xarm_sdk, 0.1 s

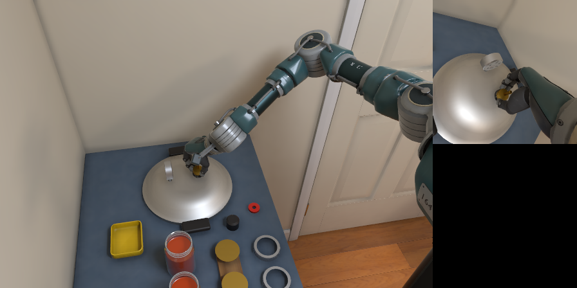R 502 -425 81, -1 1 -100, 62 -79 -1, 22, tips 16 27 124, 24 64 125, 6 65 124, -9 41 58, -21 41 52. Base. Camera 584 342 944, -13 -70 -70, -98 18 0
arm.set_servo_cartesian([501.9, -424.7, 81.1, -179.5, 0.0, 38.2])
arm.set_gripper_position(194)
arm.move_thumb(16.3, 27.2, 124.3)
arm.move_index(23.8, 63.5, 124.7)
arm.move_middle(6.2, 64.6, 124.4)
arm.move_ring(-9.5, 41.0, 57.6)
arm.move_little(-21.3, 40.9, 51.6)
base.move(0.0, 0.0, 0.0)

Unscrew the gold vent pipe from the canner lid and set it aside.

arm.set_servo_cartesian([502.9, -427.2, 82.3, -180.0, -0.4, 64.1])
arm.set_gripper_position(63)
arm.move_thumb(16.8, 47.4, 118.5)
arm.move_index(22.8, 57.6, 122.9)
arm.move_middle(6.3, 59.0, 122.4)
arm.move_ring(-9.6, 41.0, 57.5)
arm.move_little(-21.1, 41.4, 51.1)
base.move(0.1, -0.1, 0.0)
